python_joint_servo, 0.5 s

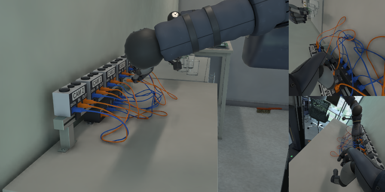R joints 52 78 -59 97 121 -82 -72, 400 -363 143, -18 3 -98, 5 100 2, 16, tips 17 25 107, 17 69 108, 6 43 74, -10 41 66, -21 40 59. L joints 70 20 -90 108 33 -64 -8, 520 -47 109, 65 22 -73, -6 97 24, 0, tips 17 -37 106, 19 -54 108, 6 -45 64, -10 -43 57, -22 -41 52. Torso joints 726. Base. Camera 185 953 397, 26 -91 -31, -96 -28 1
right.servo_j([0.901, 1.360, -1.022, 1.688, 2.116, -1.426, -1.250])
right.gripper.move(0.016)
right.move_thumb(0.017, 0.025, 0.107)
right.move_index(0.017, 0.069, 0.108)
right.move_middle(0.006, 0.043, 0.074)
right.move_ring(-0.010, 0.041, 0.066)
right.move_little(-0.021, 0.040, 0.059)
left.servo_j([1.222, 0.349, -1.575, 1.878, 0.579, -1.114, -0.146])
left.gripper.move(0.000)
left.move_thumb(0.017, -0.037, 0.106)
left.move_index(0.019, -0.054, 0.108)
left.move_middle(0.006, -0.045, 0.064)
left.move_ring(-0.010, -0.043, 0.057)
left.move_little(-0.022, -0.041, 0.052)
torso.move(0.726)
base.move(0.000, 0.000, 0.000)

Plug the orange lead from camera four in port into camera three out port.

right.servo_j([0.902, 1.359, -1.022, 1.687, 2.115, -1.426, -1.249])
right.move_thumb(0.018, 0.025, 0.107)
right.move_index(0.017, 0.069, 0.107)
right.move_ring(-0.010, 0.041, 0.065)
right.move_little(-0.022, 0.040, 0.059)
left.servo_j([1.226, 0.348, -1.571, 1.849, 0.595, -1.098, -0.163])
left.move_thumb(0.018, -0.042, 0.104)
left.move_index(0.020, -0.049, 0.105)
left.move_little(-0.022, -0.042, 0.051)
